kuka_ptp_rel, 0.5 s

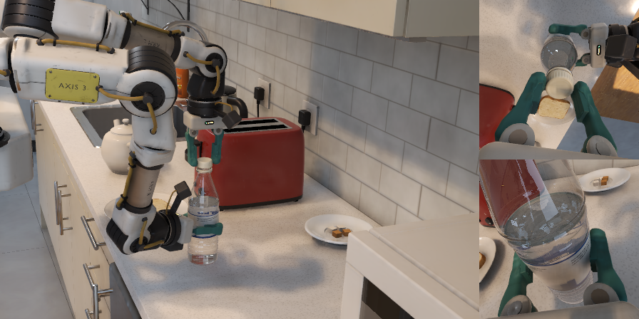R joints 15 87 18 106 -32 -77 158, 490 -54 82, 89 42 -21, 42 -91 -1, 63. L joints -70 73 -69 82 -110 -72 85, 489 -55 223, 0 0 -100, -100 -2 0, 30. Torso joints 898. Camera 79 -1200 627, 37 87 -32, 92 -38 4

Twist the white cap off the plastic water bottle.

R: GRIP(57.8)
L: PTP_REL {A1 -1.07, A2 2.53, A3 -3.57, A4 -0.08, A5 3.15, A6 -2.77, A7 48.22}
L: GRIP(0.0)
